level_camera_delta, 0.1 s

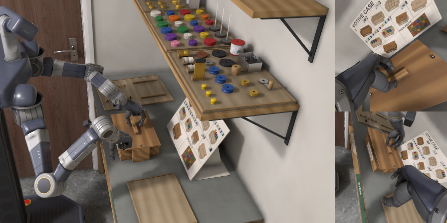R -152 1054 1234, 0 100 0, 47 0 88, 42, tips 15 8 124, 15 86 126, 7 43 74, -10 40 66, -21 39 60. L -100 1084 1485, 3 100 3, -96 4 -28, 29, tips 15 -25 125, 24 -69 126, 6 -68 125, -10 -40 66, -21 -39 60. Base. Camera 2026, 3 56 83, 100 -5 0

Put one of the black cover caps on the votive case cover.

R500500500500500500501t500500500i500500500m500500500r500500499l500500500 L500500500500500500523t500527501i496472501m499522469r500500500l500500500 B500500500
